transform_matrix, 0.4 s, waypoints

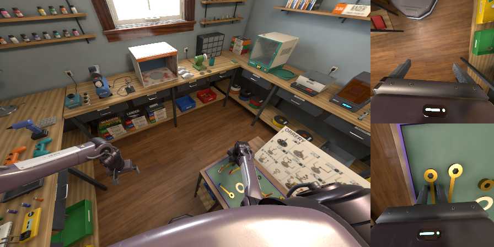R 406 -436 20, 0 0 -100, -96 -27 0, 22. L 458 234 139, 0 0 -100, 0 100 0, 110. Base. Camera 132 -20 855, 64 -17 -75, -26 -97 0
right matrix: 0.273 -0.962 -0.003 0.406 -0.962 -0.273 0.001 -0.436 -0.002 0.002 -1.000 0.020; gripper: 0.022
left matrix: -1.000 0.001 0.000 0.458 0.001 1.000 0.000 0.234 0.000 0.000 -1.000 0.139; gripper: 0.110
base: 0.000 0.000 0.000

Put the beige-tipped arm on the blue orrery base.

right matrix: 0.273 -0.962 -0.003 0.406 -0.962 -0.273 0.002 -0.436 -0.003 0.003 -1.000 0.019; gripper: 0.000
left matrix: -1.000 0.000 0.000 0.458 0.000 1.000 0.001 0.234 0.000 0.001 -1.000 0.139
